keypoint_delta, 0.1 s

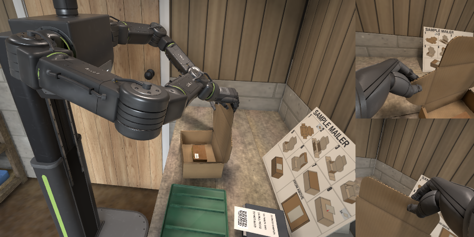R 196 346 727, 32 87 39, 93 -36 4, 0, tips 14 31 104, 18 42 105, 3 41 105, -10 39 103, -23 41 92. L 183 443 906, 2 67 -74, -100 0 -3, 0, tips 14 -33 104, 19 -44 106, 3 -44 104, -10 -42 102, -23 -40 92. Base. Camera 1440, 1 48 88, 100 -2 0

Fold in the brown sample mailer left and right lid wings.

R449519499556477501551468501t500515495i499492497m500497499r500498499l501499500 L500500500495500500504500500t500487495i498511495m501501499r500503499l500500500 B500500500
